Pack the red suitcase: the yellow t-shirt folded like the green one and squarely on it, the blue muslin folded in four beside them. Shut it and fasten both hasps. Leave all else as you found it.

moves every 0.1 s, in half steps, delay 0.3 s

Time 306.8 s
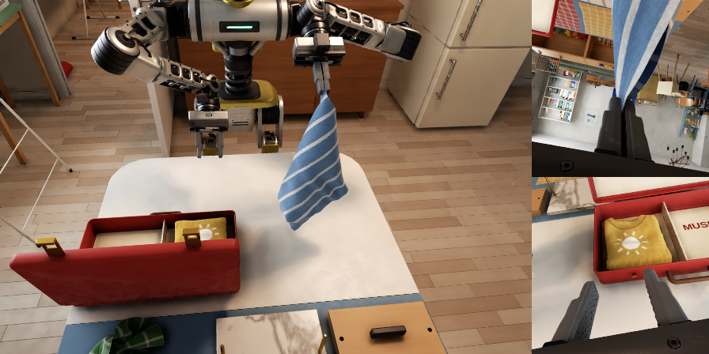C543 R468660446510557419402492483049e418587452 L538595428510547413599500512002e598593494

hold
hold
hold
hold
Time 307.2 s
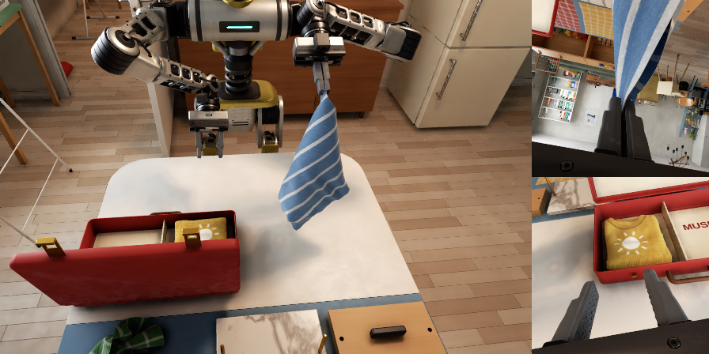C543 R468660446510557419402492483049e418587452 L538595428510547413599500512002e598593494

hold
hold
hold
hold
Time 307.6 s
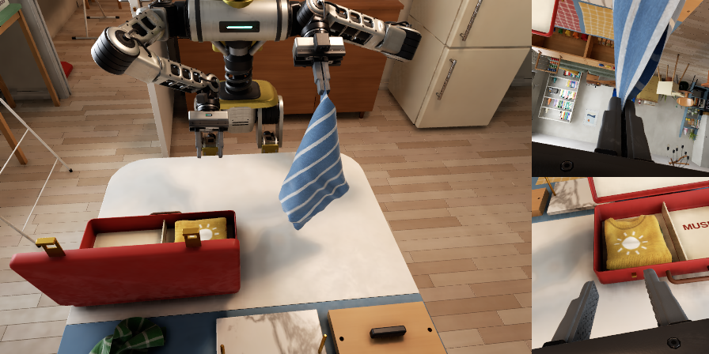C543 R468660446510557419402492483049e418587452 L538595428510547413599500512002e598593494

hold
hold
hold
R512500504496498498503 L498500498500496500500
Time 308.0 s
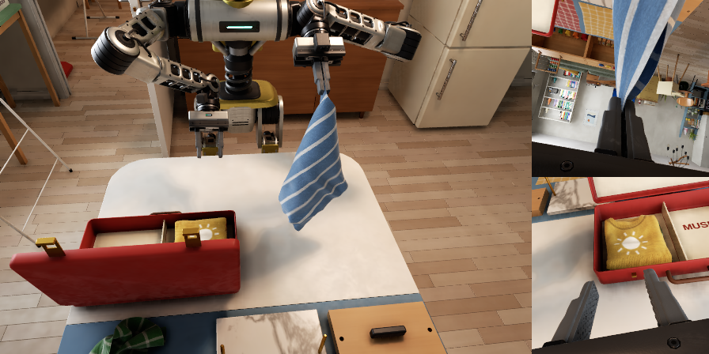C543 R468660446510557419402492483049e418587452 L538595428510547413599500512002e598593494

R526500511494496496504e532512495 L496500498500494500500
R534500513492494494500 L496498498500492500500
R538500515490492494500 L498498496500490500500
R539500517490492494500 L496498496502490500500
R541500515490492494504e544524500 L496500496502490500500
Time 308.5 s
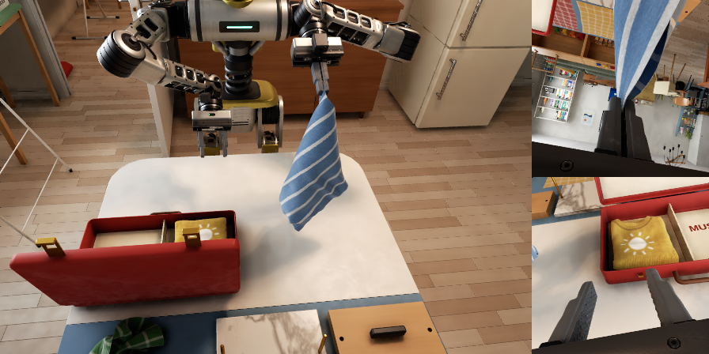C543 R473660447513554417402494481053e424589451 L538595427514548413599500516002e596592491

R545500516490490494500e550520502 L494500496502488500500
R549500518488490492503e552520504 L496500496500486500500
R551500516488490492500 L496498496500486500500
R552500514488490492500 L494498496502488500500e479478483
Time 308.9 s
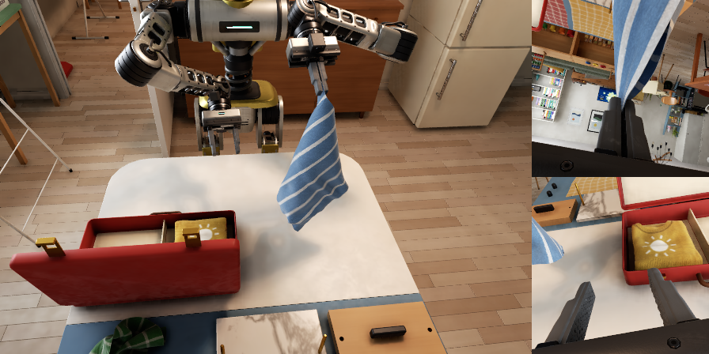C543 R483660451523545414404498474060e433594451 L537595426522549416597500526002e592591487

R554500512490494494500 L494500494502488500500
R556500512492498496500 L494498494502486500500e482478485
R556500512492502498500 L494500496502486500500
R556500512494502500500e551518518 L494498496502486500500e480476487
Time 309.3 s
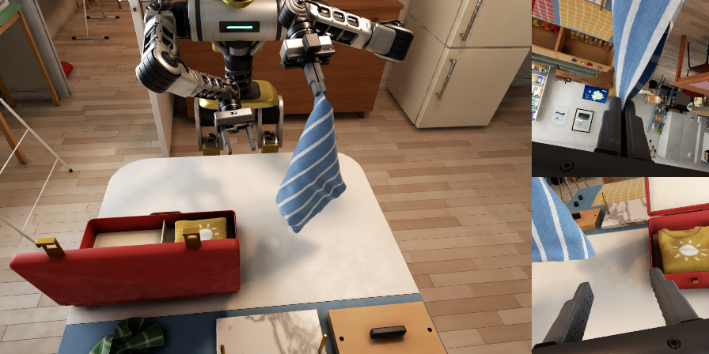C543 R494660454529538412405501469060e444600453 L536595425529549418594500534002e588588483

R556498510494502498500 L496500494502486502500
R554496510494502498500e537526517 L496498494500486502500e478480487
R552498510494504498500e527536517 L496500496502486500500
R550498510e519540517 L494498496502488500500
